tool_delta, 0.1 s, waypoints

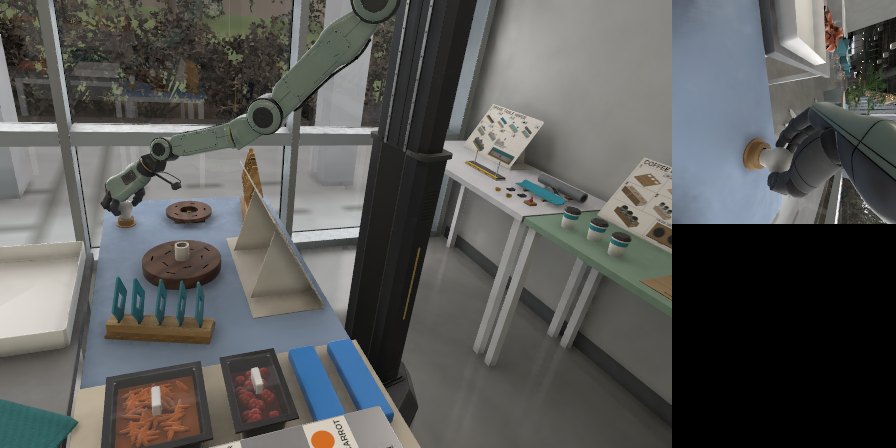R -612 659 1318, -34 79 50, -69 16 -71, 39, tips 20 23 149, 31 81 150, 8 81 150, -14 48 79. Base. Camera 1486, 5 44 90, 99 -11 0

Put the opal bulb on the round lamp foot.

R500500499500500500483t501512498i499497499m500497499r500500496 B500500500
